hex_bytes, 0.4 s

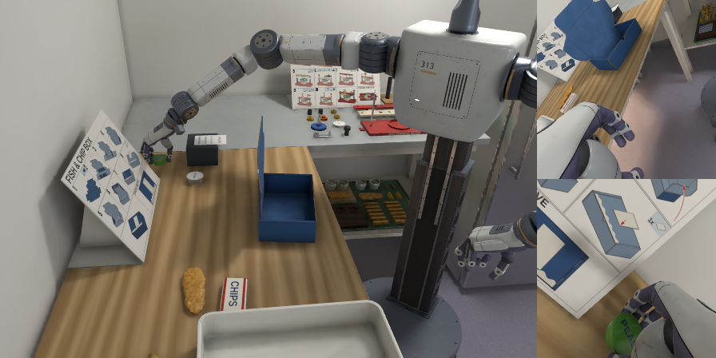R -368 741 1363, -2 99 14, -99 0 -16, 45, tips 15 15 124, 21 74 125, 4 75 125, -12 69 122, -28 71 109. L 460 655 729, 0 100 0, 79 0 -61, 34, tips 15 -22 124, 23 -72 125, 6 -71 125, -10 -40 66, -22 -39 59. Base. Camera 797, 1 51 86, 100 -1 0

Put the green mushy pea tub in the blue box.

B62658652760801378AFE800800800800800800800800800800800800800800800800800800800800800A38800800800800800800800800800800800800800800800800800800
